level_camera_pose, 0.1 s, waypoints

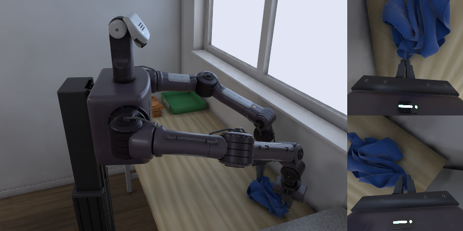R 430 840 881, 12 97 21, 84 1 -55, 9. L 375 842 1071, 4 100 1, -95 4 -31, 2. Base. Camera 892, -1 45 89, 100 1 0
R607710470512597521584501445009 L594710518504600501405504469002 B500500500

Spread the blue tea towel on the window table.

R606705469514597520570504429005 L592705519507600501405507471001
